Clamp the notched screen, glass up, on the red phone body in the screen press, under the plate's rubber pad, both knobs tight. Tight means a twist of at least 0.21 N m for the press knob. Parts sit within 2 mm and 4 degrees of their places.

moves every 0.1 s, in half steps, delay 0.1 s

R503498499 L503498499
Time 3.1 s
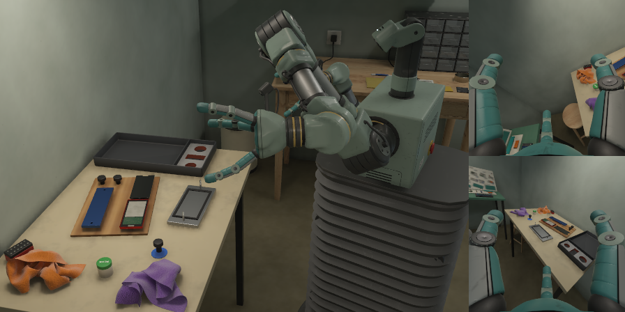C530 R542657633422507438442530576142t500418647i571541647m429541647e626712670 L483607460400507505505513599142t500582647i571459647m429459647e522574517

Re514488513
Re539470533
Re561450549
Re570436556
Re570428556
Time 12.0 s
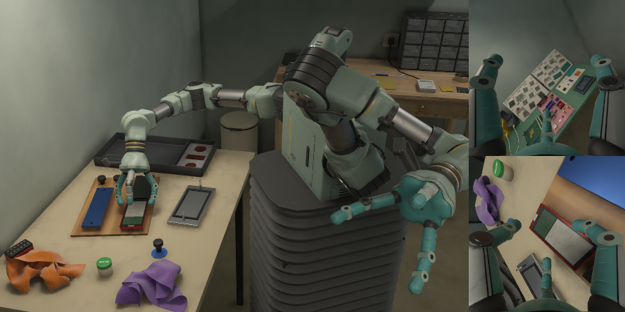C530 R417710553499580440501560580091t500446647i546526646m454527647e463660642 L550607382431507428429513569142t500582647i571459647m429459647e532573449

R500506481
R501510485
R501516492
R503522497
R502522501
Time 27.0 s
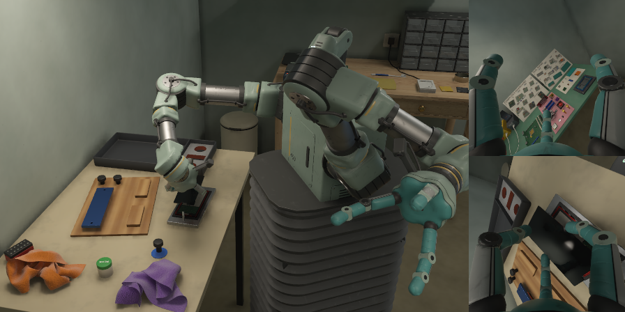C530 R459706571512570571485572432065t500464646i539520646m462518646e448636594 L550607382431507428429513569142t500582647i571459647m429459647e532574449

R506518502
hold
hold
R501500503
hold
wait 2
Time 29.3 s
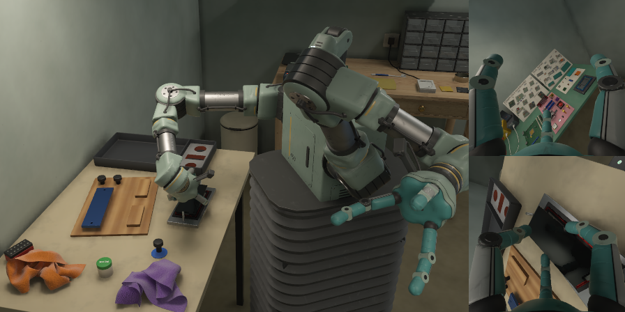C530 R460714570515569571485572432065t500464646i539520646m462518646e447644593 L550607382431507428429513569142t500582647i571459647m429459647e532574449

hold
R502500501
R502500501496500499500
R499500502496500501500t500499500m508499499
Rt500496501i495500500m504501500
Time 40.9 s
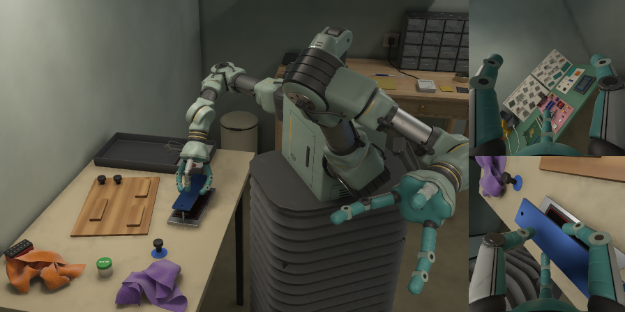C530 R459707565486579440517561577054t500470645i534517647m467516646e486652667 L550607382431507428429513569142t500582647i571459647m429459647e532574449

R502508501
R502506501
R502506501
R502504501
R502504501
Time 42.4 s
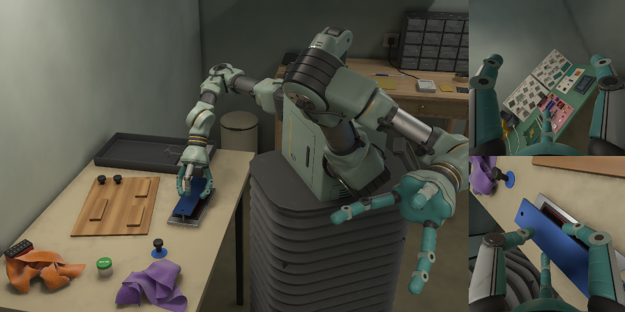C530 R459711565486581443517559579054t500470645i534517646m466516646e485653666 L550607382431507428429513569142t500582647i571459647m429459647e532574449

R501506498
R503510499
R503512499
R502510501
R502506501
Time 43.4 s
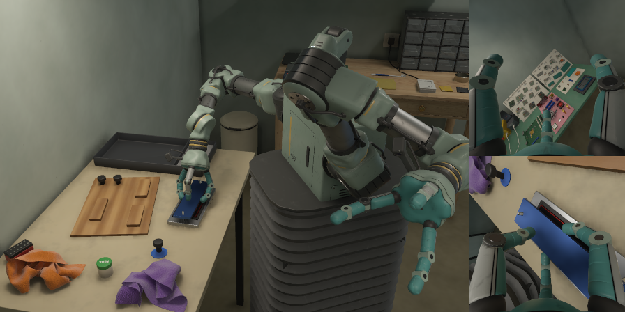C530 R459715565486581443517559579054t500470645i534516646m466516646e485655666 L550607382431507428429513569142t500582647i571459647m429459647e532574449

hold
hold
hold
hold
hold
hold
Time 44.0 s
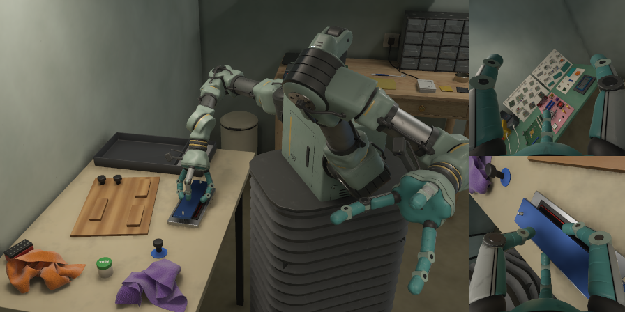C530 R459715565486581443517559579054t500470645i534516646m466516646e485655666 L550607382431507428429513569142t500582647i571459647m429459647e532574449

hold
hold
hold
hold
hold
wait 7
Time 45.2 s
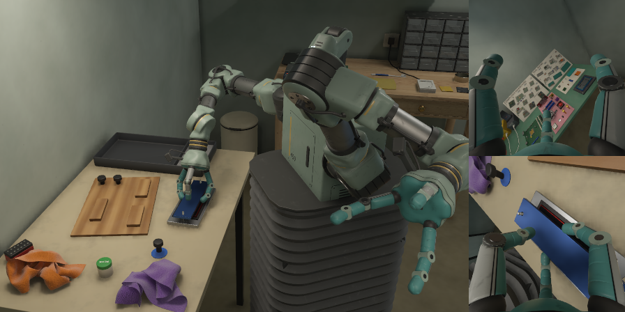C530 R459715565486581443517559579054t500470645i534516646m466516646e485655666 L550607382431507428429513569142t500582647i571459647m429459647e532574449

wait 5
R502496501498500499500t500496501i494500499m506500499
Rt500488502i501504500m498504500
R502494501t500484501i507507500m493507500
R502492501t500487501i507506500m493507500
R502490501i506505500m494505500
R502480501t500497500i503502500m497502500
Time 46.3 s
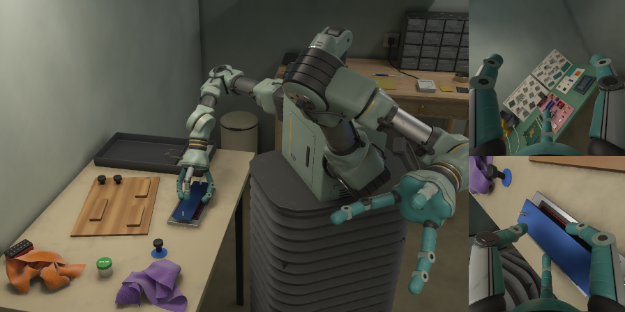C530 R459714565486580442517560578073t500455646i539522647m461522646e485655666 L550607382431507428429513569142t500582647i571459647m429459647e532574449

R499464502t500505500i496498500m504497500
R487444508503504497500t500512500i490494500m510494500
R469430517508508494500t500512500i490494500m510494500
R435430535516518484500t500512500i490494500m510494500
R406440550522526478500t500506500i491494500m510495500
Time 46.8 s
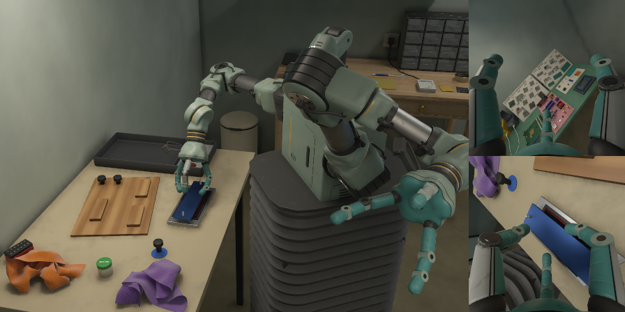C530 R457706566486582444520558579061t500463647i534520647m466519647e485652667 L550607382431507428429513569142t500582647i571459647m429459647e532574449

R384454561526534473500t500506500i495497500m504498500
R373468566529538472500i496497500m504498500
R371480567530540474500t500504499i496498499m503498499e444468449
R371490567531540477500t500501500i498499500m502499500
R370496569534542480500m501499500
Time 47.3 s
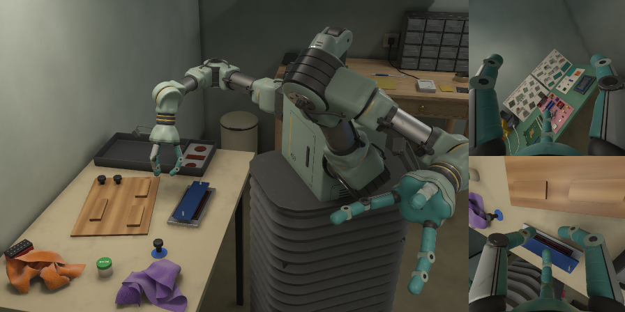C530 R431698581492593464550535579040t500472646i524514646m475514646e475644658 L549606382431507428429513569142t500582647i571459647m429459647e532574449

R370504569534542482500
R372514570535544485500
R375524567534542487500
R388536561533538490500
R408544551528530493500
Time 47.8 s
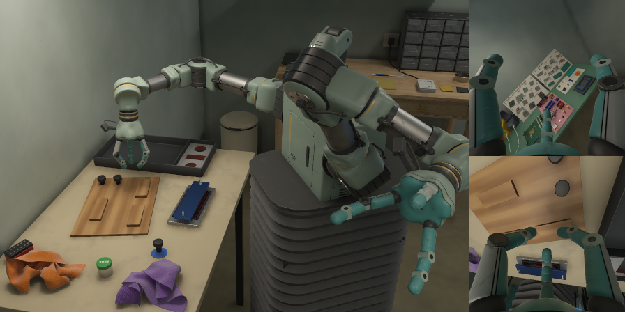C530 R406699594498599486574511567040t500472647i524514647m476514646e464640645 L549607382431507428429513569142t500582647i571459647m429459647e532574449

R439550536520522496500
R465548522513512500500
R485538512
R496526505
hold
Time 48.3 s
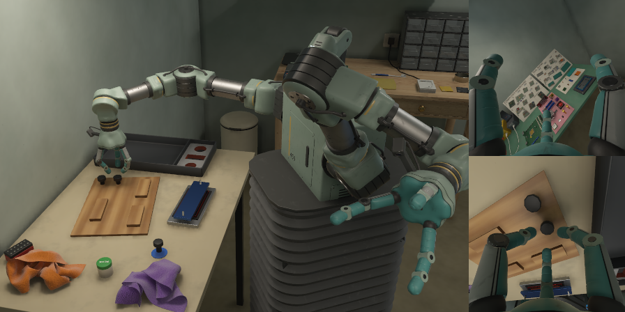C530 R393709601501600499583500556040t500472647i524514647m476514646e456643632 L549607382431507428429513569142t500582647i571459647m429459647e532573449

hold
hold
hold
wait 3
R502504501
R502512501
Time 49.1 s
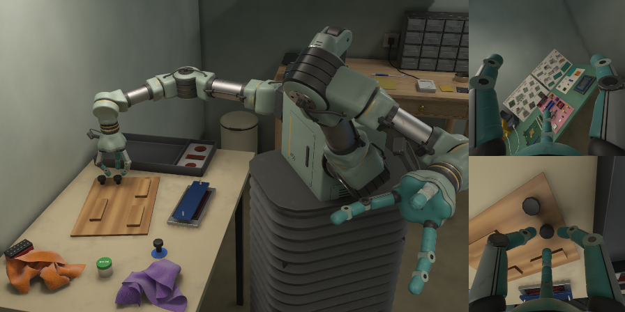C530 R393711602500600500583500556040t500472647i524514647m476514646e456644632 L550607382431507428429513569142t500582647i571459647m429459647e532573449

R502520501501498498500
R502524501
R502524501
R504522499
R503514499
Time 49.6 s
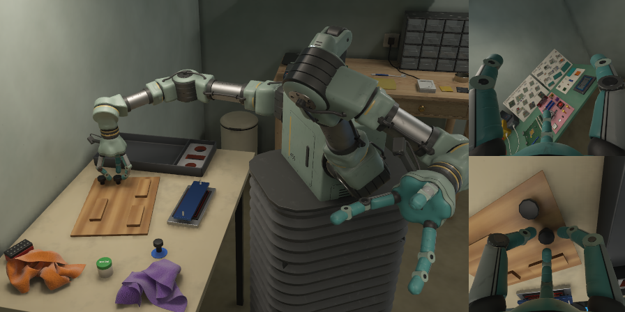C530 R393716602501600500583499556040t500472647i524514647m476514646e456647631 L549607382431507428429513569142t500582647i571459647m429459647e532573449

R503508499t500505500i496498500m503498500
R502502501499502502500t500511500i491495500m509495500
Rt500504499i495497499m505497499
Rt500503500i498499500m502499500
Rt500502499i498499499m502499499
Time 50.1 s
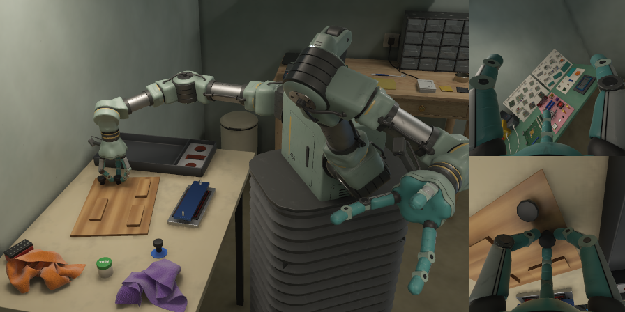C530 R392718602500600500583500556027t500478647i519511647m481511646e456648631 L550607382431507428429513569142t500582647i571459647m429459647e532573449

Rt500508498i491495497m508495497
R503496499t500512495i485492493m514492493
R503488499t500514494i483490491m516491492
R504476499
R505458498
R510440495
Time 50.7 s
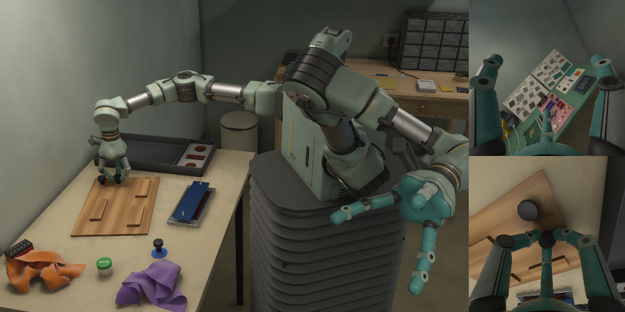C530 R392717602500600500583500556023t500481646i517510646m482510646e456647632 L549607382431507428429513569142t500582647i571459647m429459647e532573449

R523424483500494500500i484491492
R542414466500486500500
R569414441500476500500
R591420420501468498500
R609436405501462498500
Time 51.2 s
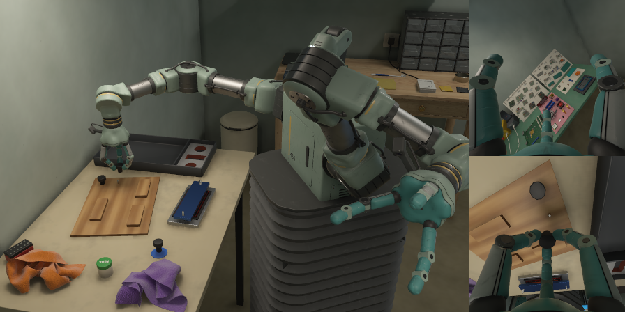C530 R398702597500600500579500561023t500481646i517510646m482510646e458639635 L550607382431507428429513569142t500582647i571459647m429459647e532573449

R616450396501458498500
R622466392500456500500
R623478390500454500500
R625490391501454498500
R625498391499456497500
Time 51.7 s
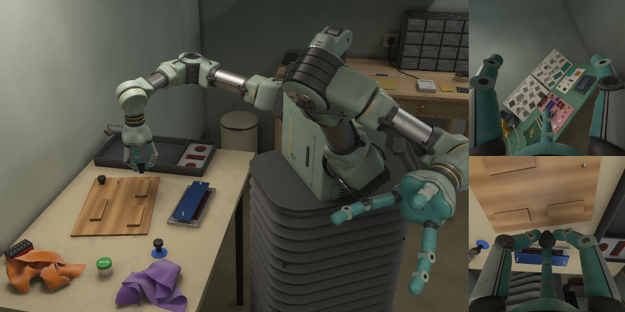C530 R422692575499600501558500582023t500481646i517510646m482510646e459632635 L550607382431507428429513569142t500582647i571459647m429459647e532574449

R625510391499456497500
R620522393499458497500
R606536408499462497500
R588546425498468499500
R559552451498478499500
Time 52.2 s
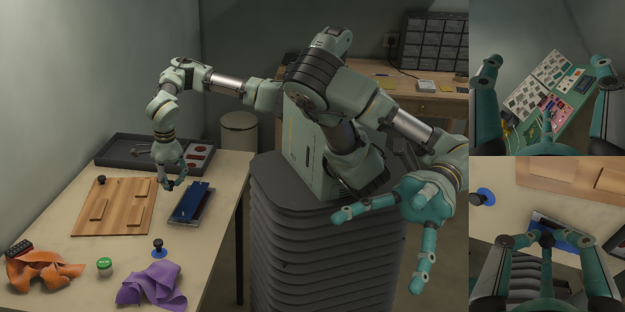C530 R447695553500600501529499596023t500481646i517510646m482510646e453633622 L550607382431507428429513569142t500582647i571459647m429459647e532574449

R535550472
R517540489
R507526498
hold
hold
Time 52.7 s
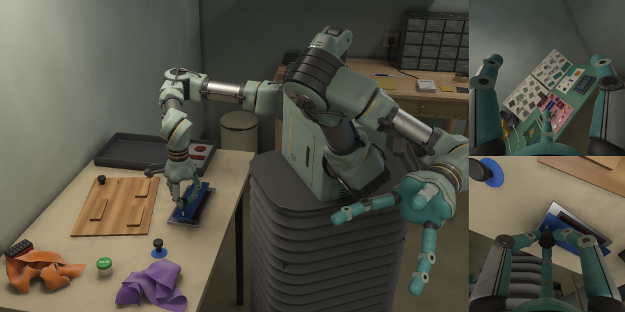C530 R455705546500600500520499598023t500481646i517510646m482510646e450639615 L550607382431507428429513569142t500582647i571459647m429459647e532574449

hold
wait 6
R499498502
hold
hold
hold
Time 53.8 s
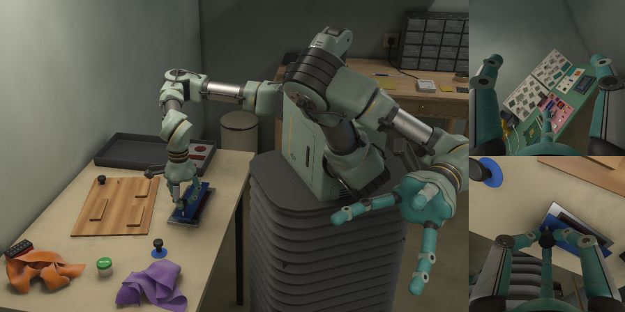C530 R455705546500600500520500598023t500481646i517510646m482510646e450640615 L550607382431507428429513569142t500582647i571459647m429459647e532573449

R499500502
R497504501
R497506501
R500506500
R502506501
R502506501
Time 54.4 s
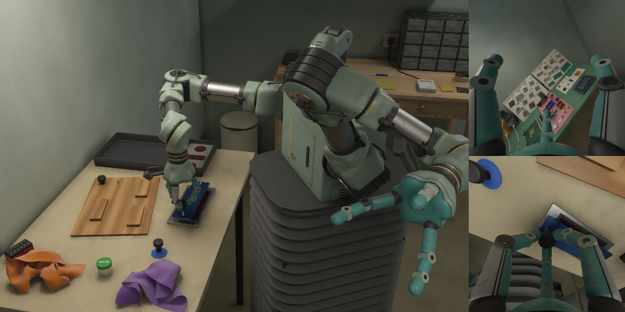C530 R454707546500600500520500598023t500481646i517510646m482510646e450640615 L550607382431507428429513569142t500582647i571459647m429459647e532573449

R501506503
R501504503
R501506503
R502506501
R502508501
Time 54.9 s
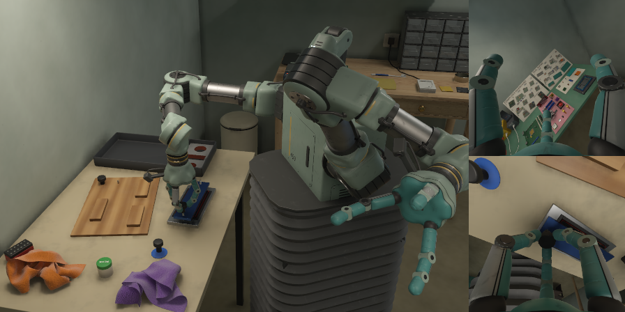C530 R454708546500600500520500598023t500481646i517510646m482510646e450641615 L550607382431507428429513569142t500582647i571459647m429459647e532573449

R502510501
R501508503
R501506503
hold
hold
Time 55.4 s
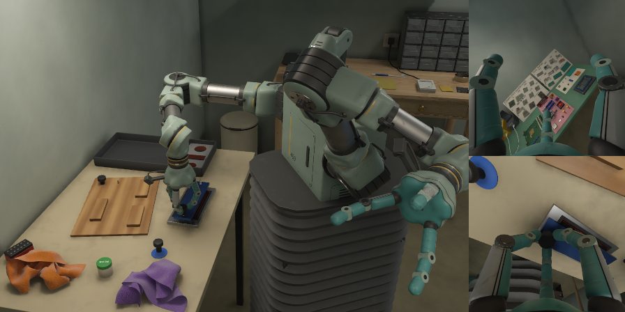C530 R454710546500600500520500598023t500481646i517510646m482510646e450643615 L550607382431507428429513569142t500582647i571459647m429459647e532574449

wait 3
R501500503t500507497i492496496m508495496
R501502503t500499500i499500500m501500500
Rt500498500i501501500m499501500
R501498503t500497500i502501500m498501500
R501486503t500497500i503502500m497502500
R497468503t500494500i506503500m495503500
R481448517500506500500
R459438532500512500500m498502500
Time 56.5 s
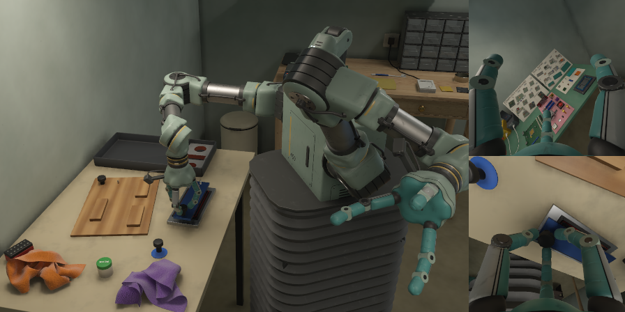C530 R454709546500600500520500598033t500476647i520512646m478512646e450642615 L549607382431507428429513569142t500582647i571459647m429459647e532574449

R427440557500522500500
R402450574500530500500
R387464588500536500500
R381472594500538500500
R378482595502540501500
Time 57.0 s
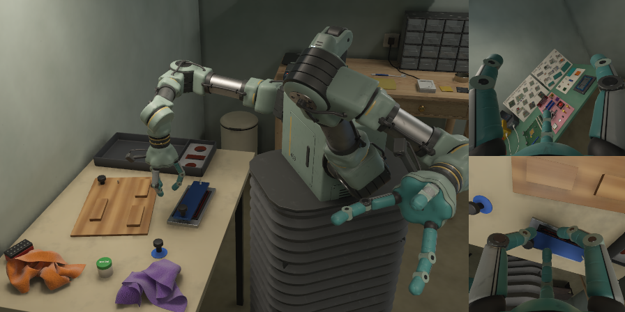C530 R439698557501600500535500594039t500472647i524514646m476514646e454635625 L550607382431507428429513569142t500582647i571459647m429459647e532573449

R376488595501540503500
R379496593501538503500
R379500593499538502500
R379506593499538502500
R379512593501538503500
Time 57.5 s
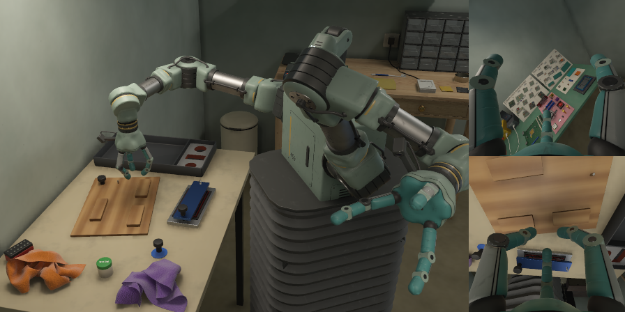C530 R412696577501600500560500580039t500472647i524514646m476514646e457634631 L550607382431507428429513569142t500582647i571459647m429459647e532573449

R383520588501538503500
R388526584501536503500
R403534572501530503500
R422540560501524503500
R443544544501518503500
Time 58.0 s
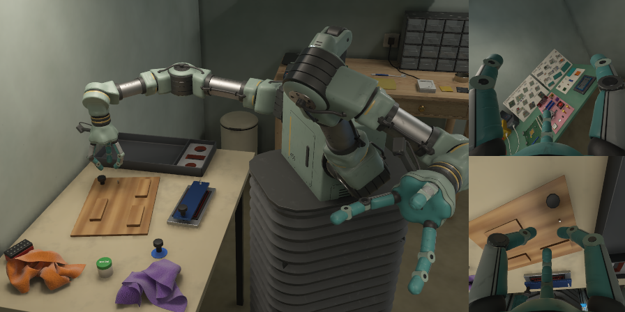C530 R385702597501600500581500559039t500472647i524514646m476514646e451640619 L549607382431507428429513569142t500582647i571459647m429459647e532573449

R463546527501512503500
R482542515501508503500
R494530506
R501518503
hold
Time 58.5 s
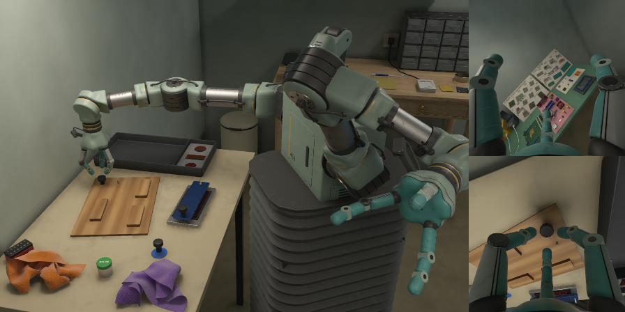C530 R379710602500600500585500553039t500472647i524514646m476514646e449646610 L549607382431507428429513569142t500582647i571459647m429459647e533573449

hold
hold
hold
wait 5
R507496498
hold
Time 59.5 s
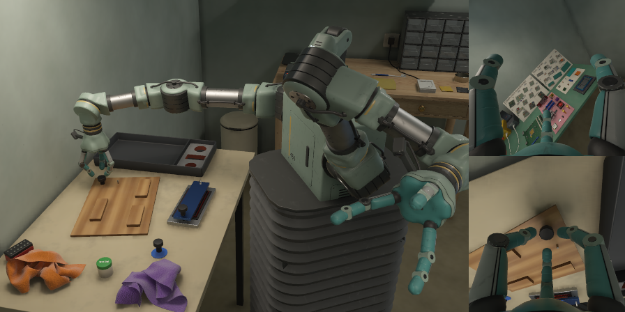C530 R378711602500600500585500553039t500472647i524514646m476514646e449647610 L550607382431507428429513569142t500582647i571459647m429459647e533573449

hold
hold
R506502500
R509510499501498498500
R509520499
R507524498
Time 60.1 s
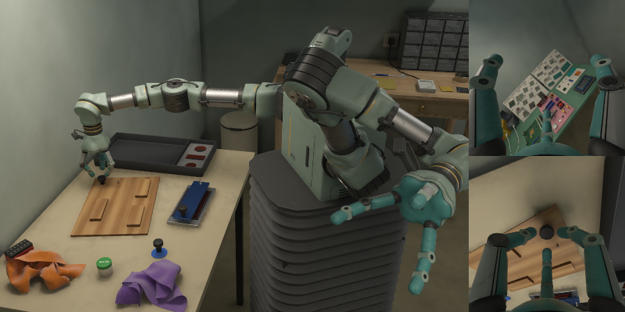C530 R379712601500600500585500553039t500472647i524514646m476514646e449647611 L550607382431507428429513569142t500582647i571459647m429459647e533573449

R504524499
R504522499
R504514499
Rt500504500i497498500m503498500
Rt500510500i491495500m509495500
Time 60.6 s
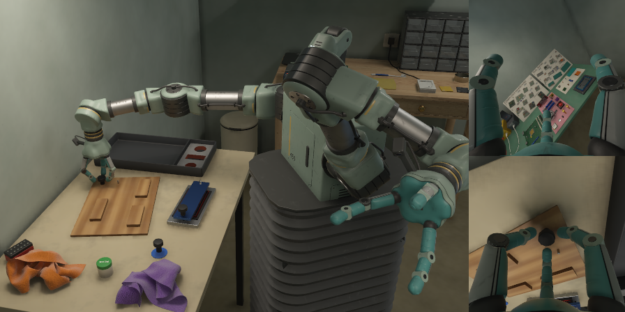C530 R379717601501600500585499553039t500472647i524514646m476514646e449650609 L549607382431507428429513569142t500582647i571459647m429459647e532573449

R506498500499502502500t500504499i495498499m504498499
Rt500502500i498499500m501499500
Rm503498500
Rt500505499i495497498m504497499
R504496501t500507497i491495496m507496497
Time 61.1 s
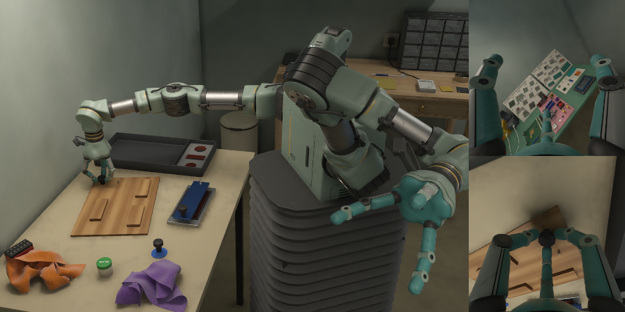C530 R379717601500600500585500553029t500478647i520511646m481511646e449650611 L550607382431507428429513569142t500582647i571459647m429459647e533573449

R504490501t500507497m507496496
R506478500t500508497i491494496m508495496
R506462500t500509497i489493496m509494496
R511446499i489493495
R527428497500498500500m510494495
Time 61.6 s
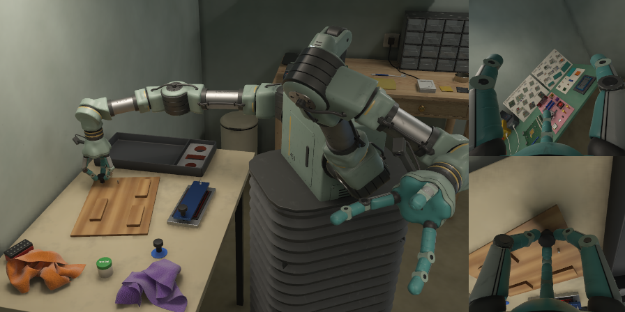C530 R379715601500600500585500553024t500480646i518510646m483510645e449648612 L549607382431507428429513569142t500582647i571459647m429459647e533573449

R546418495500494500500t500509496i489493494
R570420493500490500500m511494495
R588430490501488498500t500510496
R606442488499486497500t500512495i486491493m513493493
R622450483499482497500i486491492m514492492
